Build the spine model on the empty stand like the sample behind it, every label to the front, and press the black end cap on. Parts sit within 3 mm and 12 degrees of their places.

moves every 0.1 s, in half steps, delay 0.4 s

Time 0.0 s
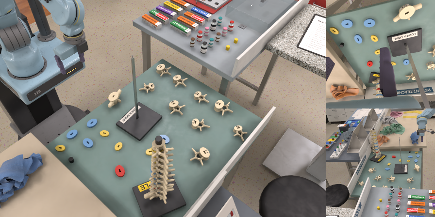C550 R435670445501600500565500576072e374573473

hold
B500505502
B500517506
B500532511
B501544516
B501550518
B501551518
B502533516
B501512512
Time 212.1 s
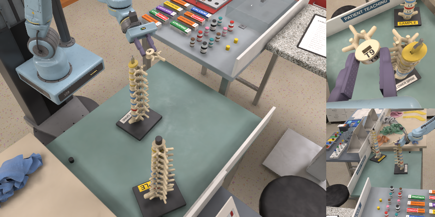C550 R495657438545545422414496448031e405601504

R527606527501508498500
R527604527501508498500
R529608527504508498500
R532606524504508498500
R535606524503510497500
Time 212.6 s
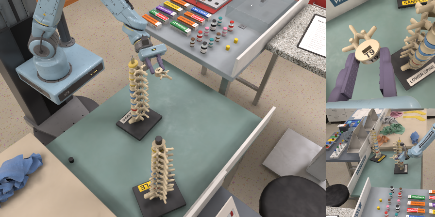C550 R502687446539544419411497455031e428611508

R532602524503508497500
R527588520501506498500
R521572515501506498500
R512552510
R505536504
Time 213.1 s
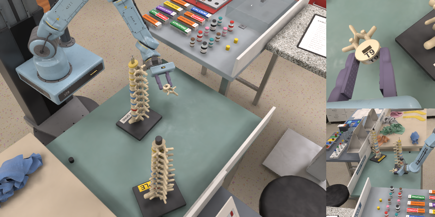C550 R511716453533545417407500463031e451630512

R502526501
R502520501
hold
R500502500
hold
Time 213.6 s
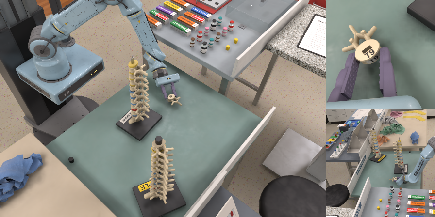C550 R515732456531546417406501466031e460641514

hold
R500500500500502500514
hold
R500500500500500500500
hold
hold
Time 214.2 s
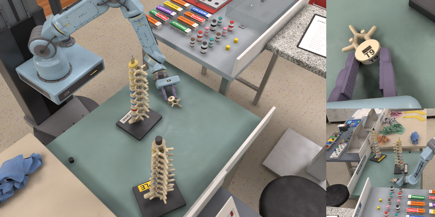C550 R515734456531546417406501466031e460642514

hold
R496494502
R489488507
R483474517
R481462526502498501500
R480460527504494501500
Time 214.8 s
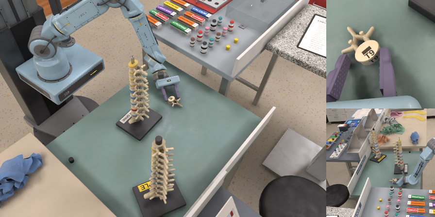C550 R515734456530546416406501467045e460641514

R481464523509488502500
R487476513512482505500
R493488502515478507500
R501506493516476508500
R509518486515474510500
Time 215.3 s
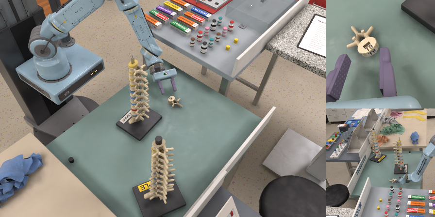C550 R511726462533548419407501463045e452631516

R515526482514478509500
R517526480510484506500
R514520483505492504500
R509512489
R504506495500498500500
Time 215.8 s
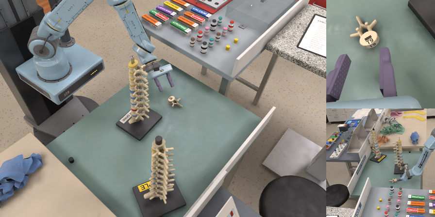C550 R511726461545560434417501444045e448626506

R501502498
hold
hold
R505506494
R510512488
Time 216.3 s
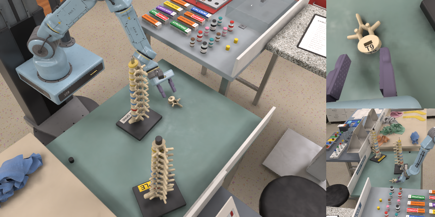C550 R513730457547563439420501439045e450628503

R514518483
R513520482
R511516483
R508508491
R504504495
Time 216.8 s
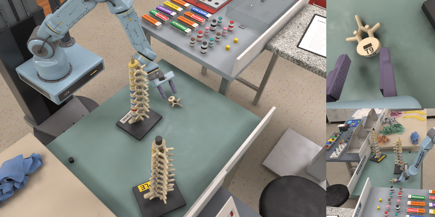C550 R515732456547563439420501439045e452630501

R501502498
hold
R499500502500500500460
R500500500500500500460
R500500500500500500460
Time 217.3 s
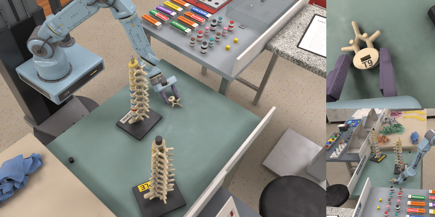C550 R517735453547563439420501439045e454633499

R500500500500500500463
hold
hold
R500498500
R501486498
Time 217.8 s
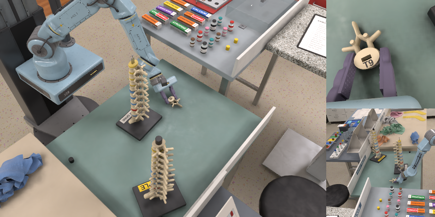C550 R517735453547563439420501439033e454633499

R501470498
R502444491
R503418484
R503402474e450450513
R503396471e449454512
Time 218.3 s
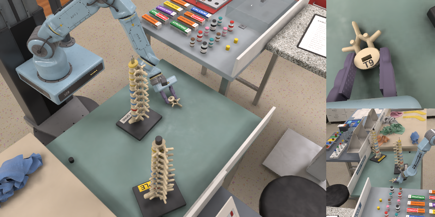C550 R517733452547563439420501439033e452631500

R500398469498498499500e448456503
R496400468
R493404468
R487406471
R479402475
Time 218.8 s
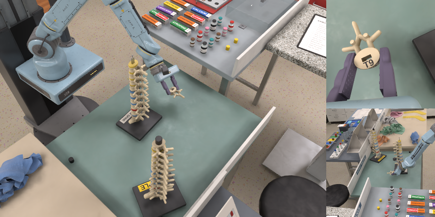C550 R518708447548563439421501439033e439618502

R471400476
R464400478
R457402477502498501500
R450402476
R444406477
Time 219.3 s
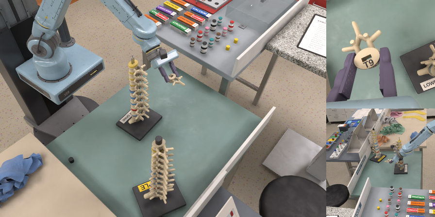C550 R513681439548563439421501439033e422608497

R441416480
R442424483
R449442489
R460458495
R473474498
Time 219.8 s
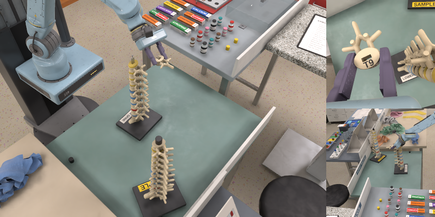C550 R499655433548563440421501438033e401600496

R483484499
hold
R497498497
hold
R500500500
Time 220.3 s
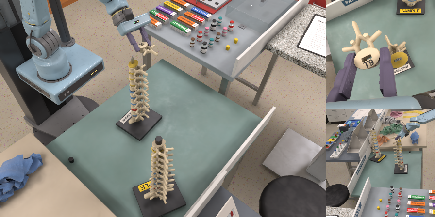C550 R488642431548563440421501438033e392598499

R500500500
R492500494
R480502486
R471502481500502500500
R470502480500504500500
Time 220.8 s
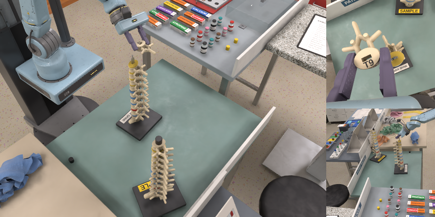C550 R487642431548563439421501438033e391598499

R477506484
R488510490
R495512496
R498512499
R500512500
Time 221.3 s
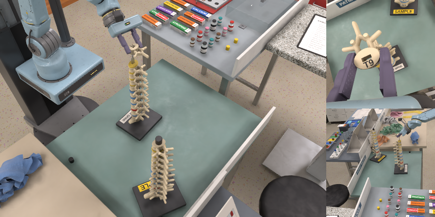C550 R481643426547563439420501440033e388598499

R502508501
R500504500
R500502500
hold
hold
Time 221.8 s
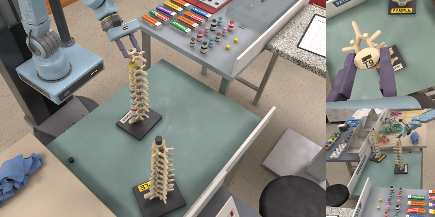C550 R480646426547563439420501440033e388598499

R500508500
R500518500
R500526500
R500528500
R500522500
R500514500499500502513
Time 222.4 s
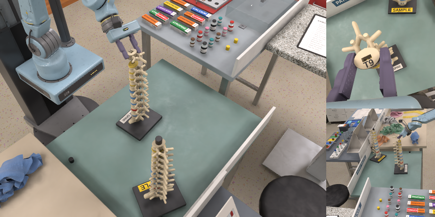C550 R480648426547563439420501440033e389598499

R500506500
hold
hold
hold
hold
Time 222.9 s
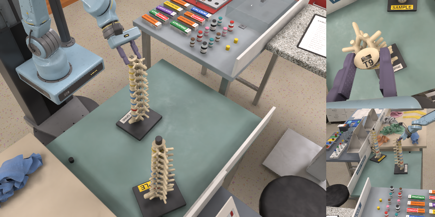C550 R481653426547563438420500440043e390598498

R493494502
R486488507
R482480516
R476478522500504500500
R460480514498514499500
R442488498498524499494
R419504479497534500500
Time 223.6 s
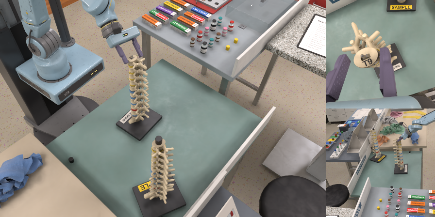C550 R479651427547563438420500440046e387597500

R402520465497542500490
R401542456499542502500
R415562452500538503496
R432578451502532501500
R443588453503530500500
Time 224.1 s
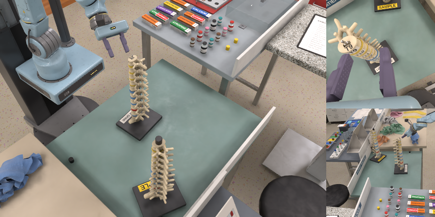C550 R463649426533562429409500458038e378597504

R453596453504528501500
R462600452504526501500
R463602454506528499500
R467602455506526499500
R470602454506526499500
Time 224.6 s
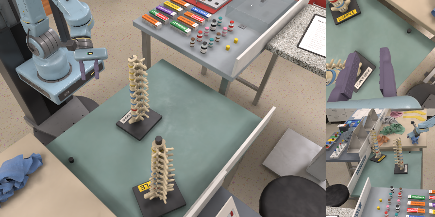C550 R442668414508563423401499489031e386597498

R472600456507526498500
R470600454505528497500
R470600454505528497500
R472596456505526497500
R475588458505524497500
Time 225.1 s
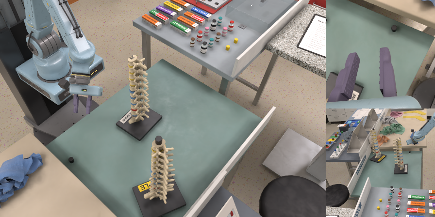C550 R433696400489567427401500514031e406605480

R480572465504520498500
R483552473503514500500
R488530483501508498500
R495518488501506498500
R497508495
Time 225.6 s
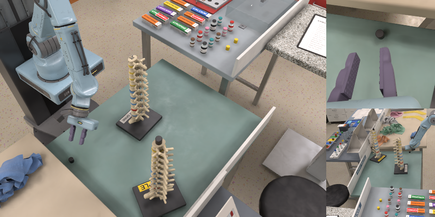C550 R426722388474572435407501538031e421619461

hold
R500500500
hold
hold
R499506494
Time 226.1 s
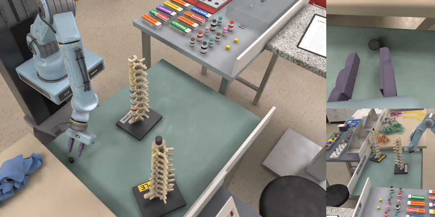C550 R424729385470573438410501544031e423623456

R496514489
R493520484
R493522481
R493518484
R495512491
R498504496
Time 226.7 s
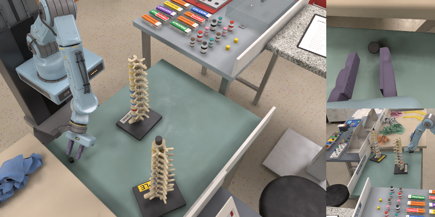C550 R423732382471573438410501544031e424625454

hold
R500500500
R500500500500500500469
hold
hold
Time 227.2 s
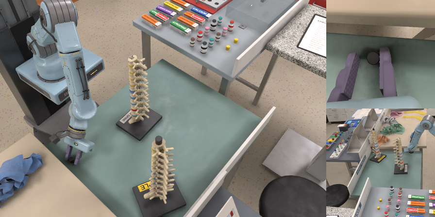C550 R422734380471573438410501544031e425627451

hold
hold
hold
R500498500
R500488503498498499500
R503474505498496499500
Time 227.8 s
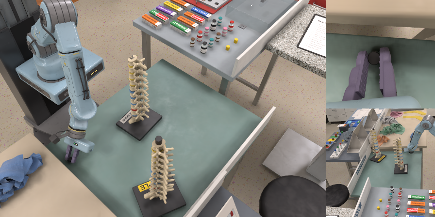C550 R422734380471573438410501544017e424627451

R508450512497494497500
R513430522496492499500
R520416532494490498500
R526408537495490496500
R529404543495490496500
